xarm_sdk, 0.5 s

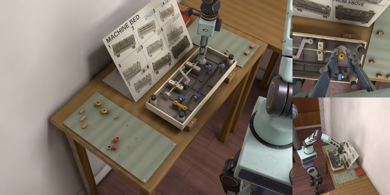R 352 -338 102, 0 0 -100, 13 -99 0, 30. Base. Camera 160 663 1093, 25 -56 -79, -92 -40 -1
arm.set_servo_cartesian([352.0, -337.8, 101.7, 179.9, -0.1, 7.7])
arm.set_gripper_position(186)
base.move(0.0, 0.0, 0.0)

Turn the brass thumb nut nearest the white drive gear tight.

arm.set_servo_cartesian([350.9, -338.0, 101.0, 179.9, 0.1, 70.2])
base.move(-0.2, -0.2, 0.0)
